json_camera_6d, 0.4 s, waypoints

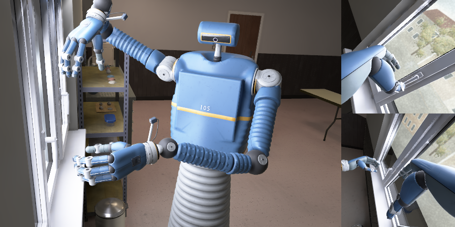R -362 -196 1247, -6 94 33, -43 27 -86, 154, tips 26 -17 196, 37 167 199, 7 168 200, -22 168 194. L -311 155 1045, -98 -2 21, 20 -34 92, 65, tips 26 -29 198, 37 -120 199, 7 -120 199, -22 -121 194. Camera 1881, 7 -94 -33
{"right": {"position": [-0.362, -0.196, 1.247], "rotation": [0.900, 0.197, -0.389, -0.431, 0.271, -0.861], "gripper": 0.154, "thumb": [0.026, -0.017, 0.196], "index": [0.037, 0.167, 0.199], "middle": [0.007, 0.168, 0.200], "ring": [-0.022, 0.168, 0.194]}, "left": {"position": [-0.311, 0.155, 1.045], "rotation": [-0.049, -0.940, -0.339, 0.203, -0.342, 0.918], "gripper": 0.065, "thumb": [0.026, -0.029, 0.198], "index": [0.037, -0.120, 0.199], "middle": [0.007, -0.120, 0.199], "ring": [-0.022, -0.121, 0.194]}}

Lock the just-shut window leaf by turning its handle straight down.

{"right": {"position": [-0.362, -0.195, 1.246], "rotation": [0.900, 0.197, -0.389, -0.431, 0.270, -0.861], "gripper": 0.154, "thumb": [0.026, -0.017, 0.196], "index": [0.037, 0.167, 0.199], "middle": [0.007, 0.168, 0.200], "ring": [-0.022, 0.168, 0.194]}, "left": {"position": [-0.307, 0.153, 1.043], "rotation": [-0.040, -0.941, -0.336, 0.213, -0.336, 0.917], "gripper": 0.065, "thumb": [0.027, -0.029, 0.198], "index": [0.037, -0.121, 0.199], "middle": [0.007, -0.120, 0.199], "ring": [-0.022, -0.121, 0.194]}}
